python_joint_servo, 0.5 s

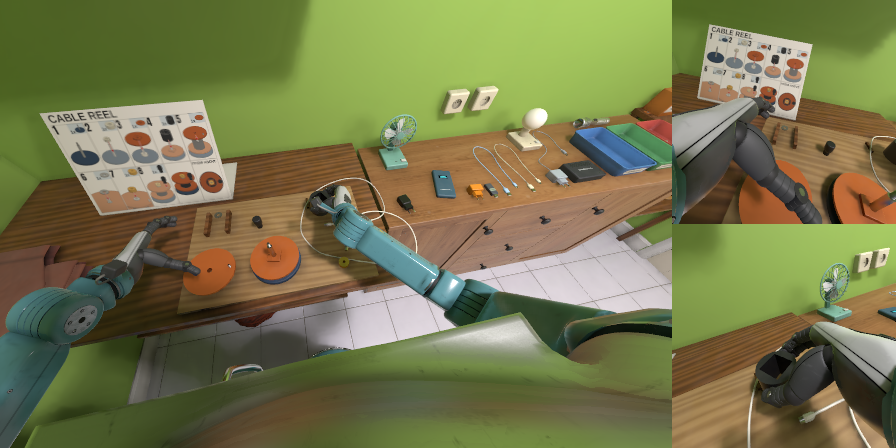R joints 23 13 -43 95 -21 -56 114, 557 -58 896, 52 56 -64, 73 -68 0, 54, tips 15 10 125, 24 80 125, 6 80 125. L joints -14 45 1 125 37 -38 71, 435 266 961, 34 -69 -64, -89 -45 0, 96, tips 15 36 107, 22 -129 107, 4 -130 109. Torso joints 370. Base. Camera 118 -14 1414, 55 -11 -83, -20 -98 0
right.servo_j([0.393, 0.218, -0.744, 1.649, -0.373, -0.972, 1.993])
right.gripper.move(0.054)
right.move_thumb(0.015, 0.010, 0.125)
right.move_index(0.024, 0.080, 0.125)
right.move_middle(0.006, 0.080, 0.125)
left.servo_j([-0.252, 0.789, 0.022, 2.184, 0.642, -0.670, 1.231])
left.gripper.move(0.096)
left.move_thumb(0.015, 0.036, 0.107)
left.move_index(0.022, -0.129, 0.107)
left.move_middle(0.004, -0.130, 0.109)
torso.move(0.370)
base.move(0.000, 0.000, 0.000)

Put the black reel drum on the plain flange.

right.servo_j([0.478, 0.348, -0.886, 1.928, -0.018, -0.996, 1.736])
right.gripper.move(0.039)
right.move_thumb(0.016, 0.024, 0.124)
right.move_index(0.023, 0.072, 0.125)
right.move_middle(0.006, 0.072, 0.124)
left.move_index(0.022, -0.130, 0.107)
left.move_middle(0.004, -0.129, 0.109)
